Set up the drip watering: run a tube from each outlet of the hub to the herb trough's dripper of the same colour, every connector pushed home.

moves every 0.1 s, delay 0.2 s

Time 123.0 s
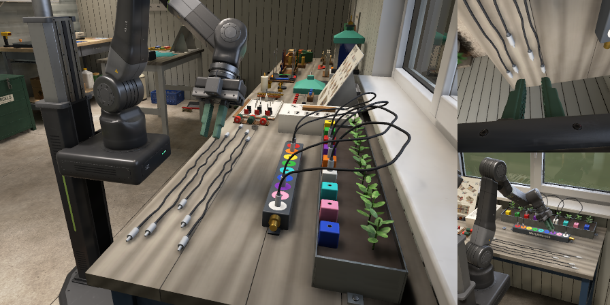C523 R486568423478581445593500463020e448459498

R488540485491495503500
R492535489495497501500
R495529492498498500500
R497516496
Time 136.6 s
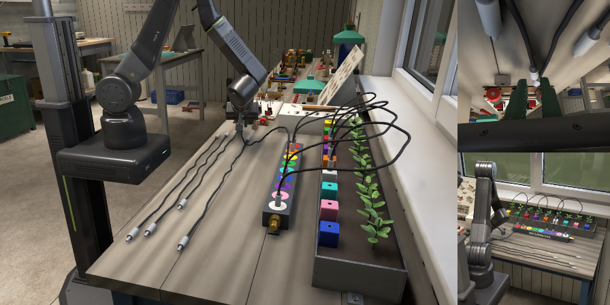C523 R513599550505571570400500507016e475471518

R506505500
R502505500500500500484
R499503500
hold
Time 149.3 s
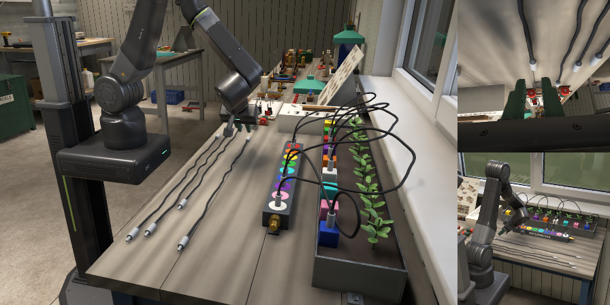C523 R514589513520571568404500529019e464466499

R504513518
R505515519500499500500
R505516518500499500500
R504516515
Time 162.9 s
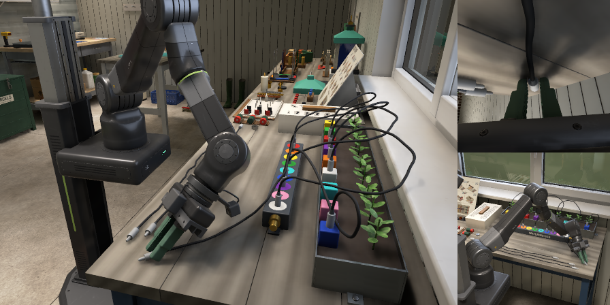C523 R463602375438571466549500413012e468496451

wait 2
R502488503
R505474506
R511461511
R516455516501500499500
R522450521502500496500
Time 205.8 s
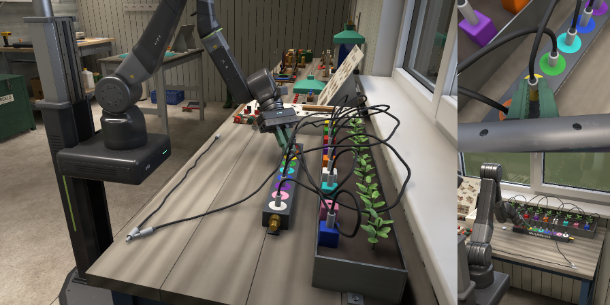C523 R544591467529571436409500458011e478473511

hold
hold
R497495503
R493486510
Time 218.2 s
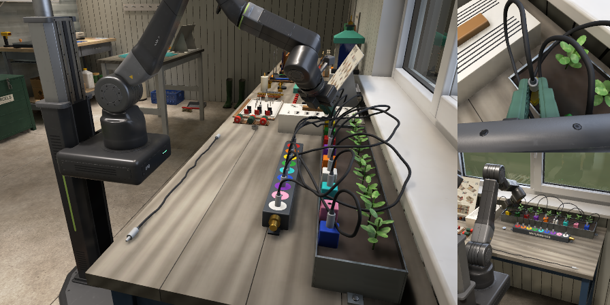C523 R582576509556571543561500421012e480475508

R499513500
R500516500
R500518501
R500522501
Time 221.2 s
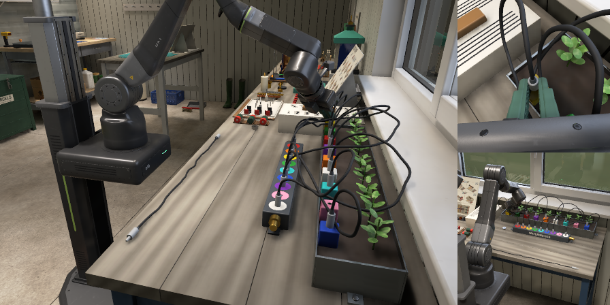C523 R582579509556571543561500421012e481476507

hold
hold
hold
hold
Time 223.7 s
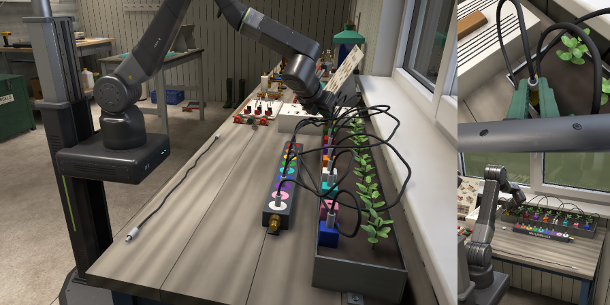C523 R582579509558568544561500421012e482477506

R499497501
R499496501
hold
hold
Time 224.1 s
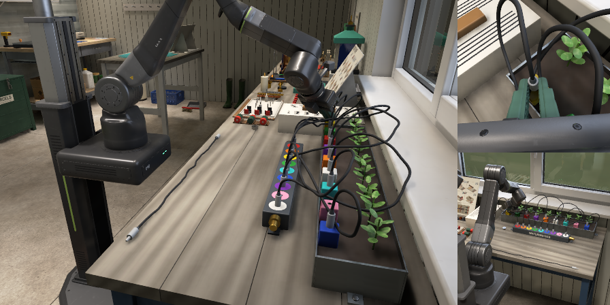C523 R582579509555571543561501421011e481476507

R498493500
R498490500
R498486500
R498484500
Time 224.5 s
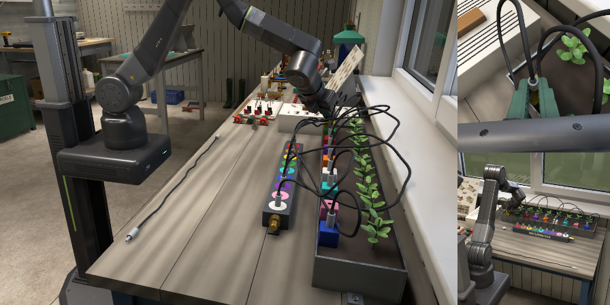C523 R582579509555572543561500421011e481476508

R498481500
R498487500
R500497500
hold
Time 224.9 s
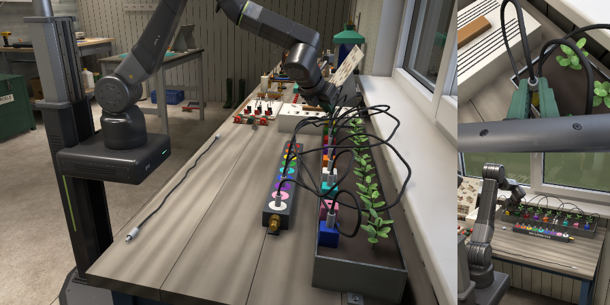C523 R582573509556571543561500421011e478474508

hold
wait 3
R499503500
R500507499
R500508500
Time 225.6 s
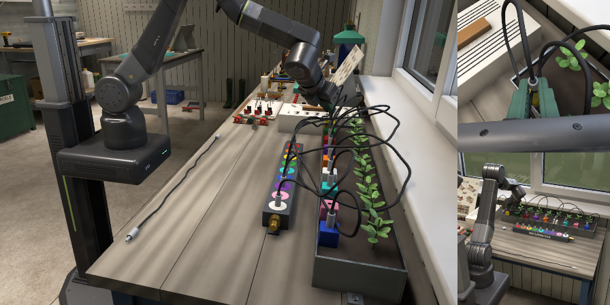C523 R582573509556571543561500421011e479474508

R499505501
R497502503
R497500504
R496499506
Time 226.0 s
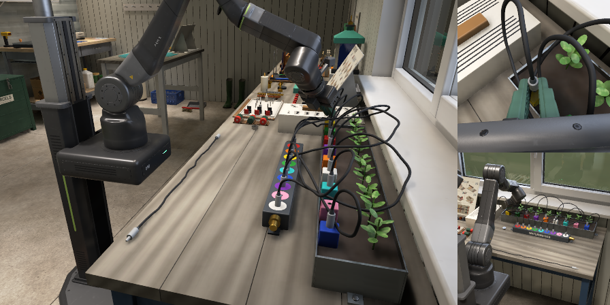C523 R582576510556571543561500421011e480475508

R496499507
hold
R499498500
R501496496
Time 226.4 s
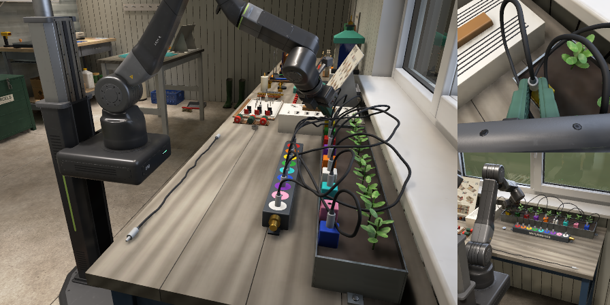C523 R581576512556571543561500421011e479474509

R502494494
R502495494
R501496495
hold
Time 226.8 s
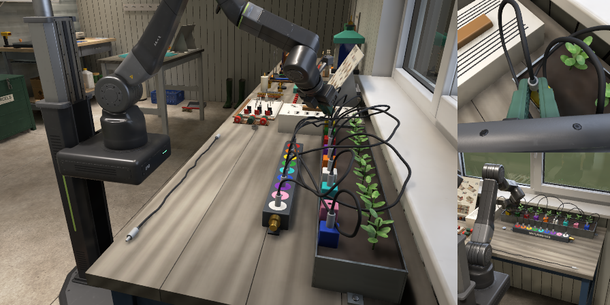C523 R582575510556571543561500421011e479474508

hold
hold
R499502501
R499504501
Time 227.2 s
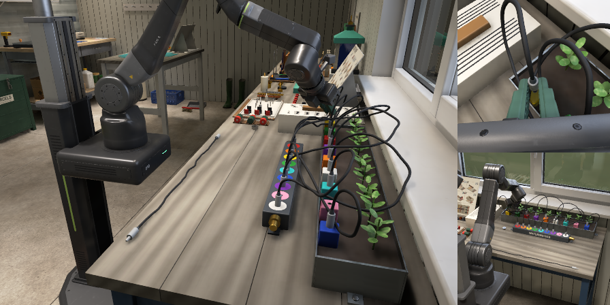C523 R582574509556571543561500421011e479474508

R499506501
R499506500
R499508500
R499510499
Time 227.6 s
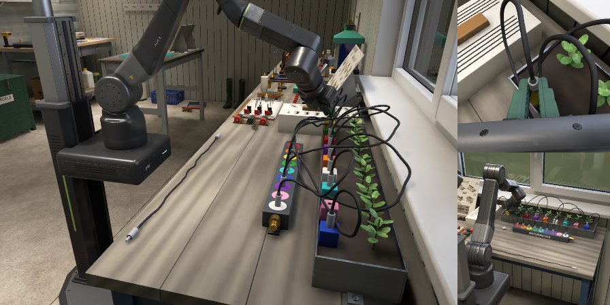C523 R582577510556571543561500421011e480475508

R498513500
R499517501
R499519501
R499523501
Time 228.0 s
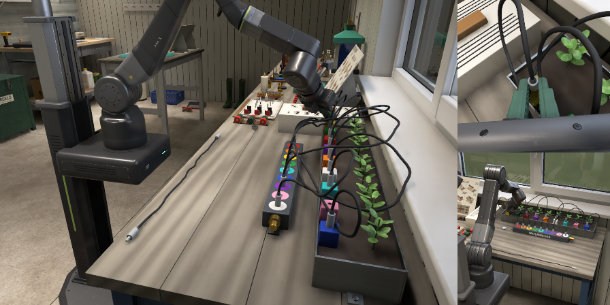C523 R582578509557569544561499421011e481476507

R499523501
hold
R499513501
R499507501
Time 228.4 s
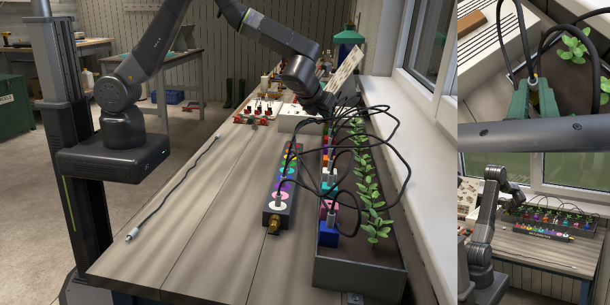C523 R582579509558568544561499421012e482477506

R499502501
R499498501
hold
hold
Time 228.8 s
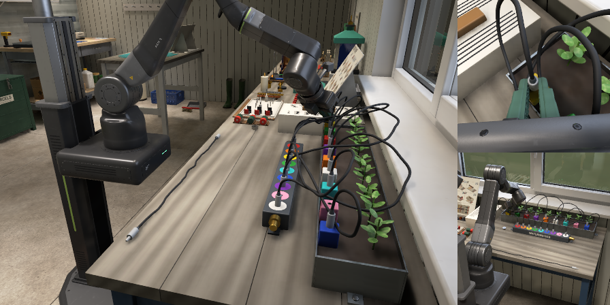C523 R582579509556571543561500421012e481476507

hold
hold
hold
R499499500500500499510
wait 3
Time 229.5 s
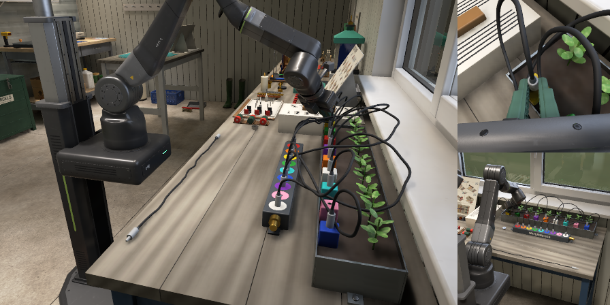C523 R582579509556571543561499421012e481476507

hold
hold
hold
R499498500
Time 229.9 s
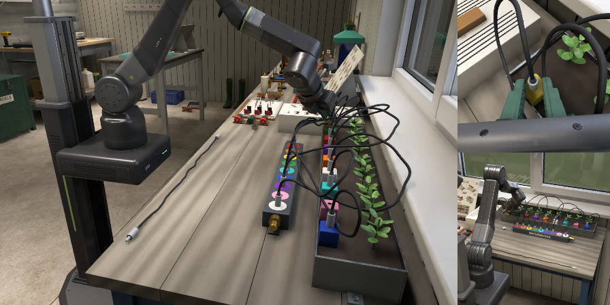C523 R582579509556571543561500421022e481476507

R499496500
R499495500
R499495500
hold
hold
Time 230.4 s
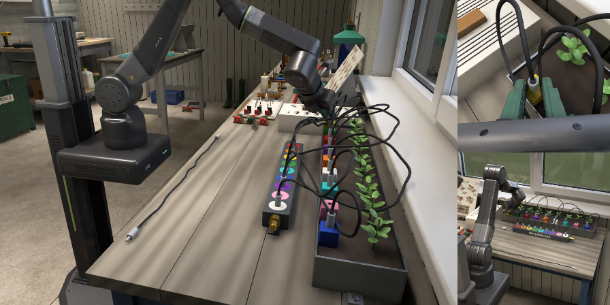C523 R582578509556571543561500421022e481476507

R499499500500500500479
hold
hold
hold
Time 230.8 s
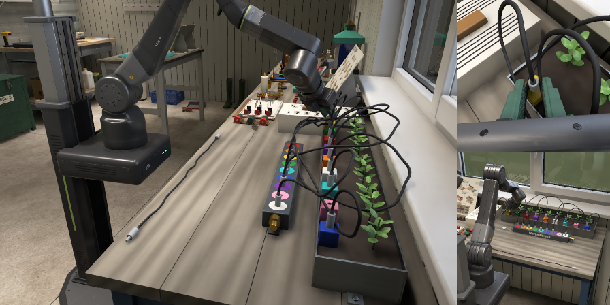C523 R582577509556571543561500421019e481475507

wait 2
R499504501
R499510501
R499515500
R499520500
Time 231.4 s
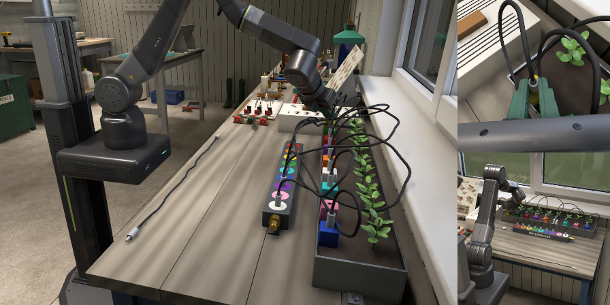C523 R582577509557570543561499421012e481476507

R499521500
R499518501
R499512501
R499506501
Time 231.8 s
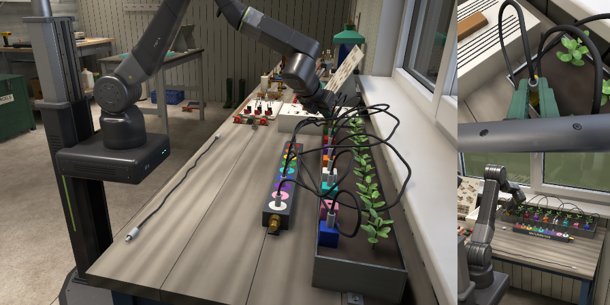C523 R582578509559568544561499421012e481476506

R499501501
R499498501
R499497500
hold
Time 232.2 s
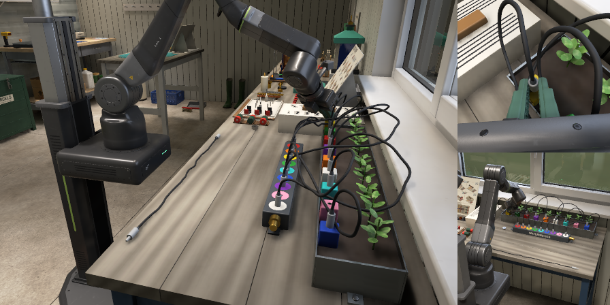C523 R582578509556570543561500421012e481476507

hold
R499497500500500500510
R499497500500500500508
hold
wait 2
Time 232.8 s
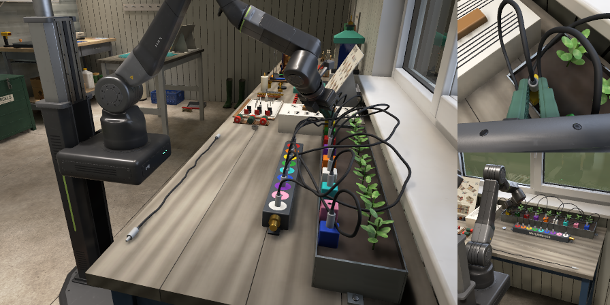C523 R582578509556571543561500421016e481475508

hold
R496495498
R490486493
R483475487
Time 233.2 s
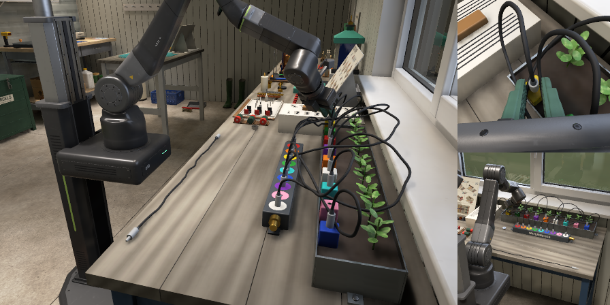C523 R582577509556571543561500421020e480475507

R478467483
R474460480499499501500
R469456477498498503500
R465458474496497505500
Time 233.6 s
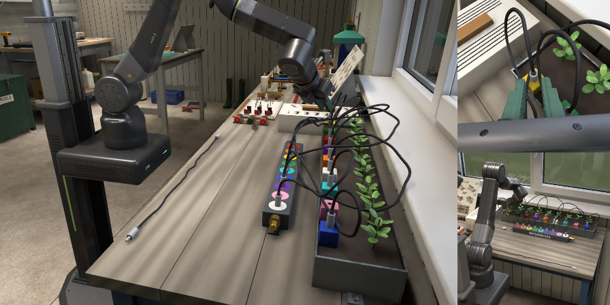C523 R575566504556571543561500421020e469467506

R461464470494496508500
R458473468492495510500
R456480466490494511500
R454487465489494511500
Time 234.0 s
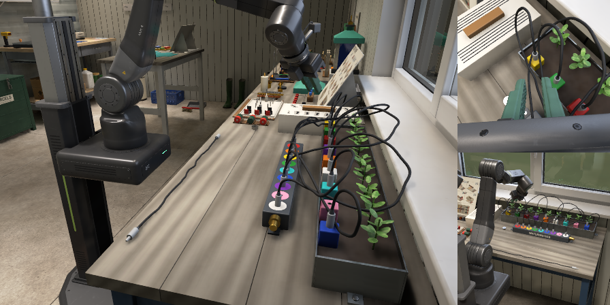C523 R560549492547578540565500424020e456460506

R453491464488493512500
R452496464486493513500
R453499464485492514500
R453502464484492514500
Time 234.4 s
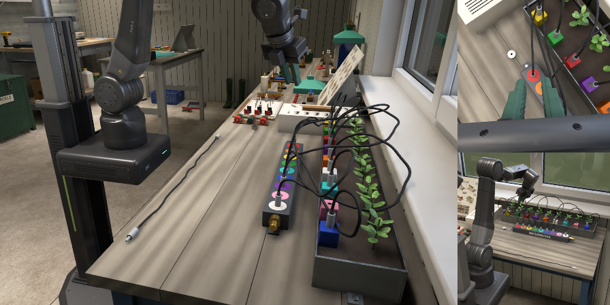C523 R540544477530590531572500430020e447457506

R453504463484492513500
R452507463483491513500
R452509463482491513500
R453511463481491513500
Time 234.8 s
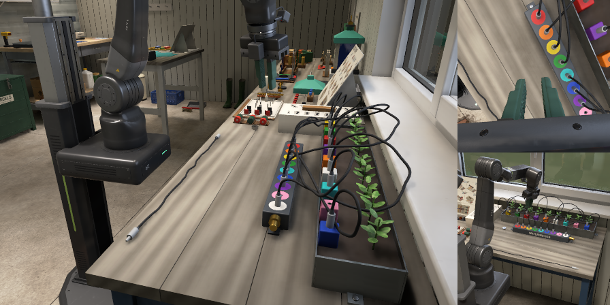C523 R520545462510599512579500439020e443455506

R453513462481491512500
R453515462481492511500
R453516462481492510500
R454519462481492509500
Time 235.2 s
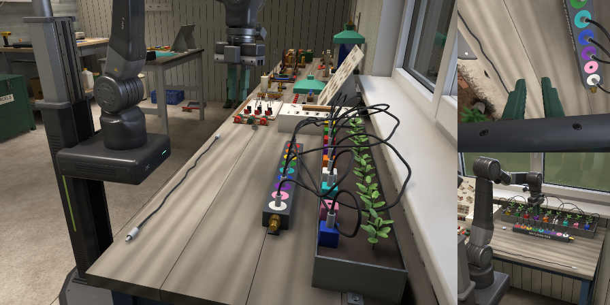C523 R500550446492599486586500449020e438454507

R454521461481492509500
R455523461482492508500
R456525461483492507500
R459528462485493506500
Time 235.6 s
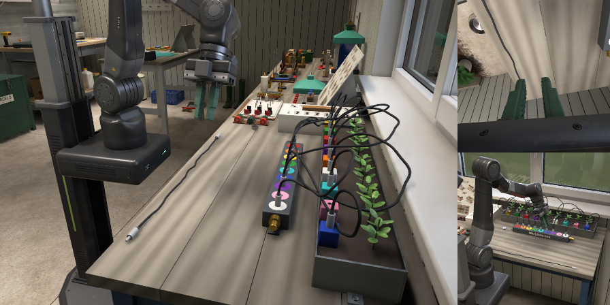C523 R480558430482590459591500459020e436454505

R462530464487494505500
R468532468489495503500
R473532473491496502500
R479532479493497502500
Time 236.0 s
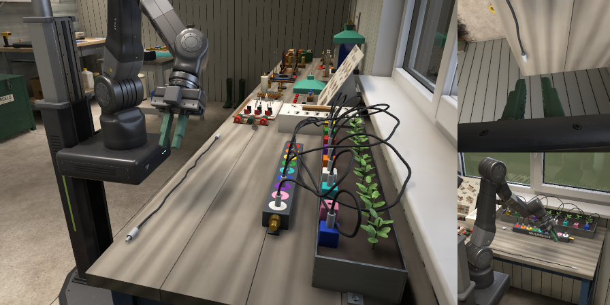C523 R463569415479578440595500468020e438457494

R485531483495497502500
R490529487497498501500
R493526490
R496519494
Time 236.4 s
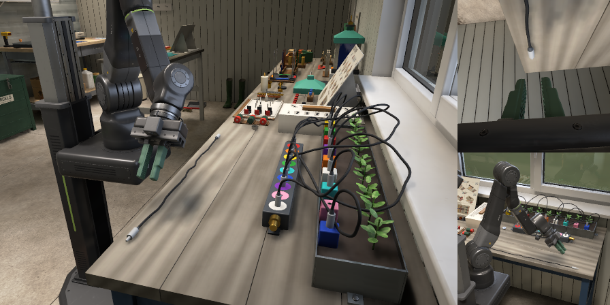C523 R455583406480571433596500471020e440463478

R498509498
hold
hold
hold
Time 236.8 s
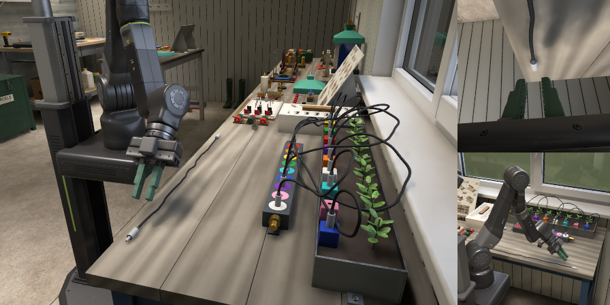C523 R453589403480571432596500472020e441466473

hold
hold
R501499501
hold
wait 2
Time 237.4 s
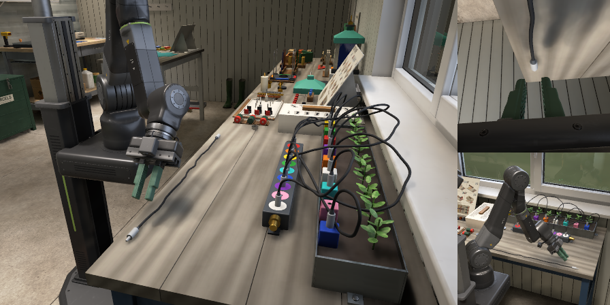C523 R454589403480571432596500472020e442466473

R498503495
R496508489
R494513484
R494515482
R495516483
